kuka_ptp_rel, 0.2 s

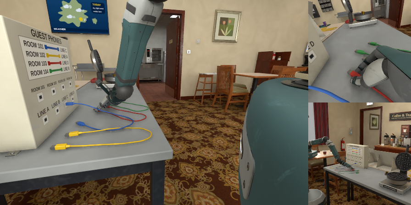R joints 15 66 85 -30 64, 774 -155 794, 67 38 -64, 49 -87 0, 5, tips 16 31 125, 15 60 127, 6 44 74. Torso joints 620. Base. Camera 153 235 1023, 56 -78 -28, -81 -59 0

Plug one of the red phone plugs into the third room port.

GRIP(0.0)
SET_thumb({thumb_x 1.3, thumb_y 7.0, thumb_z -3.2})
SET_index({index_x 1.4, index_y -6.5, index_z -4.0})
